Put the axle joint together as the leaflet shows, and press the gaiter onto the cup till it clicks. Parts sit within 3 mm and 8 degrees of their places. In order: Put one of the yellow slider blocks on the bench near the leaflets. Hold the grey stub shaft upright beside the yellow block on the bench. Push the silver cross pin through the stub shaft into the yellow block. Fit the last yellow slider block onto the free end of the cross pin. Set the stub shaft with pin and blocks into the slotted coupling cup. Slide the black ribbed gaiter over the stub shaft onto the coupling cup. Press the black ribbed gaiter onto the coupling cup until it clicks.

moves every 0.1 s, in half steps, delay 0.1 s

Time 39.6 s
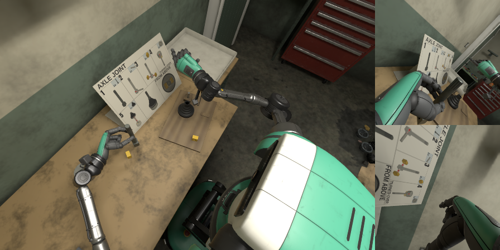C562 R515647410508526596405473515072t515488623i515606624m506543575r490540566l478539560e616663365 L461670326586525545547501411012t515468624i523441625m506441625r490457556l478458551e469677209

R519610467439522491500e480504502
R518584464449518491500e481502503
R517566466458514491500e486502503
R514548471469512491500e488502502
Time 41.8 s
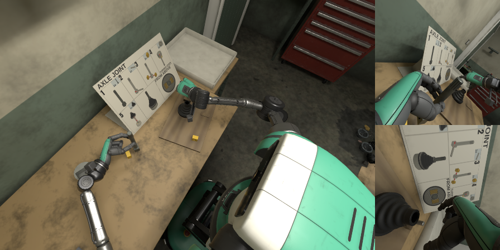C562 R522688400531571564410500544052t515500625i515592625m506543575r490540566l478539560e612667364 L461682324585528545546503411012t515468624i523441625m506441625r490457556l478458551e472681207

Rt500511500i500488500 L503522499
R500498500t500511500i500488500 L503506499
Rt500510500i500495500
Rt500503500
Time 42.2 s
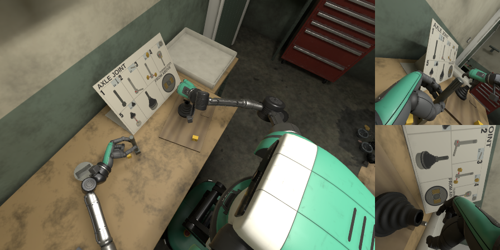C562 R522689400531571564410500544031t515514625i515577626m506543575r490540566l478539560e613667363 L462688323585529545546504411012t515468624i523441625m506441625r490457556l478458551e474683207

Rt500511498i501485497m500500498r500500499l501500498
Rt500500499i500497500m500500499r499500500l500500499
Rt500506499i500495499
Rt500499501i499506501m500500501r500500501l500500501
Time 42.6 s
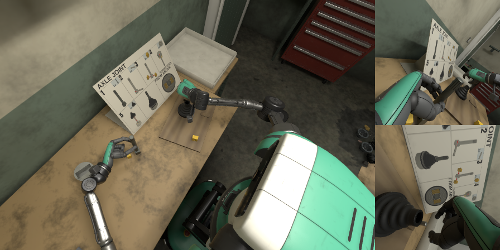C562 R522689400531571564410499544017t515523624i516567624m506543573r490540565l479539559e613667363 L462688323585529545546503411012t515468624i523441625m506441625r490457556l478458551e474683207

L501496498i498510496m500509496
hold
Rt500499500i500501500
hold
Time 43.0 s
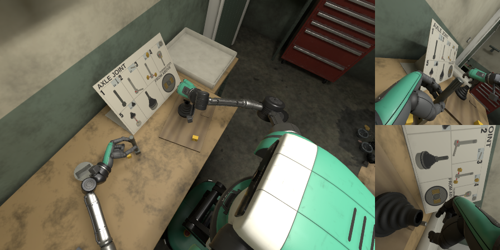C562 R522689400531571564410499544021t515522625i515572625m507543574r490540566l479539560e613667363 L462688323585529545546503411012t515468624i523441625m506441625r490457556l478458551e474683207

R502508501501500498500
R505520504
R506528507501498498500
R506528507 L500496500
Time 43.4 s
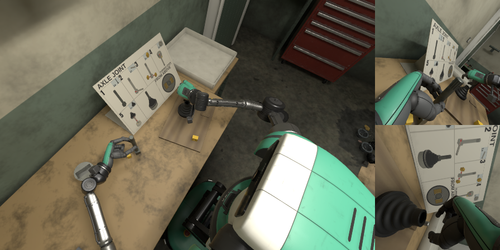C562 R523692401531570564410500544021t515521624i515572625m507543574r490540566l479539560e613667363 L462688323585529545546503411012t515468624i523441625m506441625r490457556l478458551e474683207

R506526507
R506524507
R506518507
hold
